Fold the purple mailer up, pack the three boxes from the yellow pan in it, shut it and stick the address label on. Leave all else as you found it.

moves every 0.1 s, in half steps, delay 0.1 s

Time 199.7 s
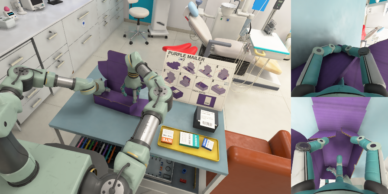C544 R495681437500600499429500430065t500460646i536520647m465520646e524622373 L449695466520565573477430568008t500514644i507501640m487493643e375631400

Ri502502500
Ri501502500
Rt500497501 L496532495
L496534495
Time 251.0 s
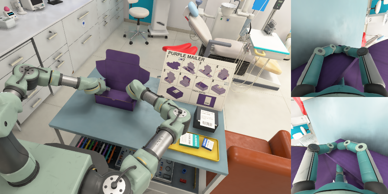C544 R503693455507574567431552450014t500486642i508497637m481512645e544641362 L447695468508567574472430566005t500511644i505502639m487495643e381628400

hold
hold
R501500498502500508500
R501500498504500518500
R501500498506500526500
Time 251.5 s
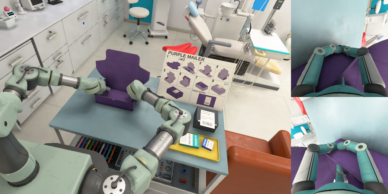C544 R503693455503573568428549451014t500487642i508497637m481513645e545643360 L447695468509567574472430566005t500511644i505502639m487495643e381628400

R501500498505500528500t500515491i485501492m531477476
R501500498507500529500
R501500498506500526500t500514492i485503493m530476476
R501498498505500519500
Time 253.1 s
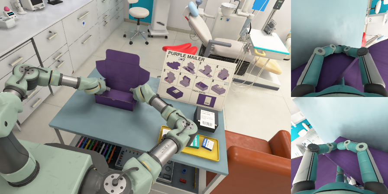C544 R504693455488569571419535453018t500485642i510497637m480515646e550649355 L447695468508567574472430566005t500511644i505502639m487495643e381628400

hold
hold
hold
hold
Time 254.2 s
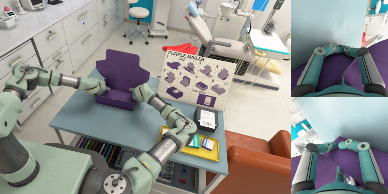C544 R503693455491571570421537451022t500483642i512498637m477515646e548646357 L447695468508567574472430566005t500511644i505502639m487495643e381629400

R495500502482498467500
R495502502482498467500m503500500
R495504502483498470500m503500500
R492506502482500471500
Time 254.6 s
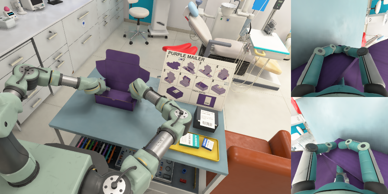C544 R503693455505579561430547446022t500483642i512498637m478515646e541639364 L447695468508567574472430566005t500511644i505502639m487495643e381629400

R492508502482500471500
R492506502485500478500m503501500
Rm504501500
R495506502496498495500t500502500m505502500
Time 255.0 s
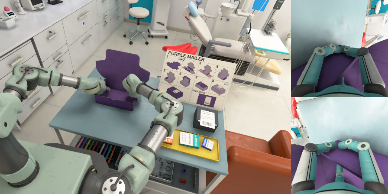C544 R503694455518583554437551441023t500482642i512498637m477514646e534635368 L447695468508567574472430566005t500511644i505502639m487495643e381629400

Rt500503499
hold
Rm506502499
R493506501498500499500t500490502i511510506m499506500
R493504501t500485504i514514508m497506500
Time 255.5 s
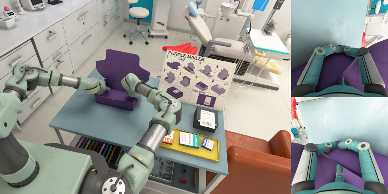C544 R503694455518583553438552441023t500482642i512499637m476515646e534634368 L447695468508567574472430566005t500511644i505502639m487495643e381629400

R493502501t500482505i514514508m495505500
R496496500498500499500t500485503i509510504m495502500
R496494495t500495501i506506502m496501500
R497494496497500501500t500501500m497500500
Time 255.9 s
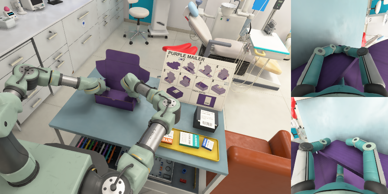C544 R502694455518583552438551440054t500462647i527514646m471520647e533634369 L447695468508567574472430566005t500511644i505502639m487495643e381628400

R497496498497500501500t500504500i502502501m498499500
R497496498496500500500m499499500
Rm500498500
R497498498497500501500m501498500
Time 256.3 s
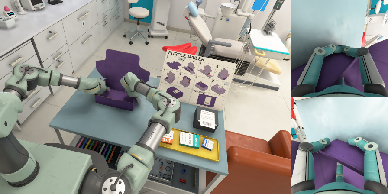C544 R502694454518584550438550439056t500465647i530517647m467520647e533634369 L447695468508567574472430566005t500511644i505502639m487495643e381628400

R497498498497500501500
R497498498497500501500m503498500
R497498498497500501500
hold
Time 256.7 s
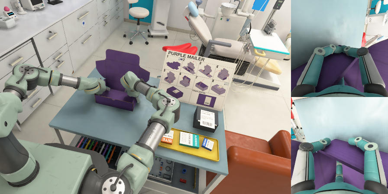C544 R501694454518585549438548438055t500465647i530517647m467518647e533633369 L447695468508567574472430566005t500511644i505502639m487495643e381628400

Rm503499499
Rm503499499
Rm504499499
hold
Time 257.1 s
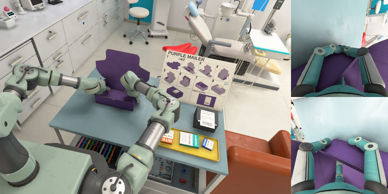C544 R501694454517586549438548438055t500465647i530517647m469518647e533633369 L447695468508567574472430566005t500511644i505502639m487495643e381628400

hold
hold
Rt500500499
R499498497
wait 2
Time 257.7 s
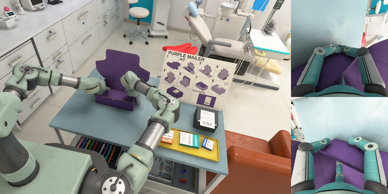C544 R501694454517586549438548438054t500465646i530517647m469517646e533633369 L447695468508567574472430566005t500511644i505502639m487495643e381628400

hold
R498496499501500498500t500504501i495498500m501500500
R498496499502500497500
R498494499505500496500t500504500i495497500m500501500
R499496497505500496500t500506500i495497500
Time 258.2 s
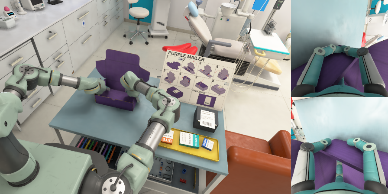C544 R501693454519585550438549439050t500468647i526515647m469518647e533633369 L447695468508567574472430566005t500511644i505502639m487495643e381628400

R501494498507498495500t500506500i495497500
R500496500507498495500t500506500i495497500
R502496501507498495500t500507499i495497500m500499500
R502496501507500495500t500507499i495497500m500499500
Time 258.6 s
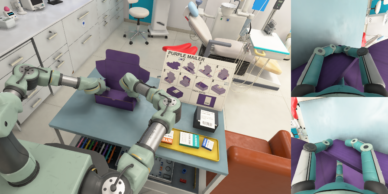C544 R502693454521582554440554441043t500473648i520512647m468519647e534633369 L447695468508567574472430566005t500511644i505502639m487495643e381628400

R502496501506500497500t500507499i495497500
R500494500508500498500t500507500i495497500
R502494501508498498500t500507499i494497499
R501494498508498498500t500507499i494497499
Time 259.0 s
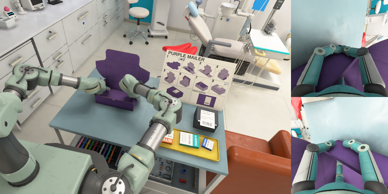C544 R503692454522579557441558443035t500479648i515509647m467519647e535633368 L447695468508567574472430566005t500511644i505502639m487495643e381628400

R500496500507498499500t500508499i499500500
R500496500507500499500m501499500
R500496500506500501500t500507499
R501496498504500500500t500508499
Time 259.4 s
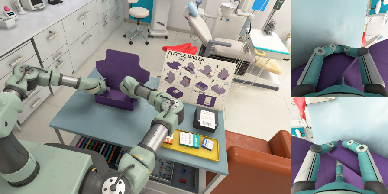C544 R503692454522576561442560446032t500484648i514508647m466519647e537634367 L447695468508567574472430566005t500511644i505502639m487495643e381628400

Rt500508499
R498496499t500508498i500500499
Rt500509498
Rt500513493i486492493m515492496
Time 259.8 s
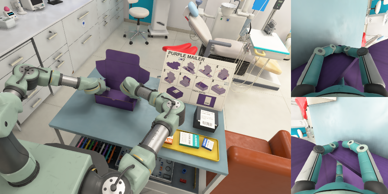C544 R504691454522576562441561446028t500489648i514508646m466520647e537634366 L447695468508567574472430566005t500511644i505502639m487495643e381628400

Rt500522486i474485483m528484488
Rt500528479i469482474m536479480
Rt500525482i475485478m529483483
R494498499t500526482i475485478m530483483
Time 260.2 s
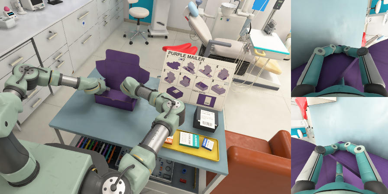C544 R504691454522576562441561446010t500495645i505503642m476514644e537634366 L447695468509567574472430566005t500511644i505502639m487495643e381628400

Rt500525482
hold
hold
Rm526485484
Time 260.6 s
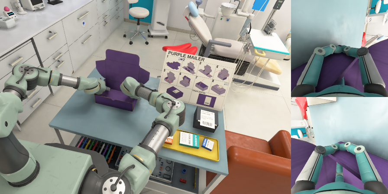C544 R504691454522576562441561447008t500495645i505503642m479512644e537634366 L447695468509567574472430566005t500511644i505502639m487495643e381629400

hold
hold
Rm522487485
Rt500526482i474484478
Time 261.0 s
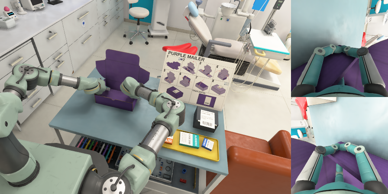C544 R504691454522576562441561446003t500496645i504504642m484509642e537634366 L447695468509567574472430566005t500511644i505502639m487495643e381628400

Rm520489487
R498498499500500500500
hold
hold
R496498500
R498498499
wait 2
Rt500524481i475484477 Lt500480487
Rt500523481i476485477
R496498500t500515487i482489484m516491490
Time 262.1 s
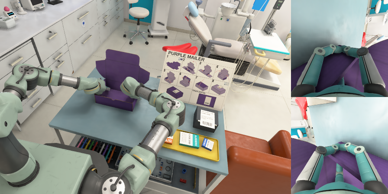C544 R505691454522576562441561446003t500496645i504505642m484509642e538634366 L447695468509567574472430566005t500511644i505502639m487495643e381629400

R492498498t500492498i503501498m502499499
R490496497t500472502i524514505m488507504
R492496498499500502500t500468502i529518505m484509504
Rt500473502i526517505m485509504
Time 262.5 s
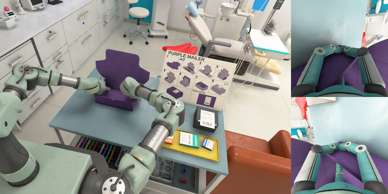C544 R504691454522576562441561446027t500479645i516510644m479512644e537634367 L447695468509567574472431566005t500511644i505502639m487495643e381629400

R498498499497500501500t500489500i512507501m493504501
R498500499496502500500t500498500i503501500
R496500500491502500500
R496502500488502500500t500502500
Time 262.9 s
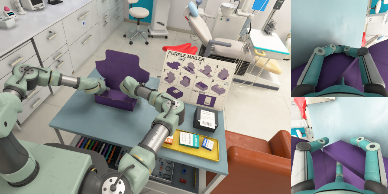C544 R503691454522577560441559445060t500461646i533520647m469518646e536633367 L447695468509567574472430566005t500511644i505502639m487495643e381629400

R496502500487500502500i499499500
R496502500487500502500i499499500
R496502500487502502500i499499500
R495504502487502499500i499499500
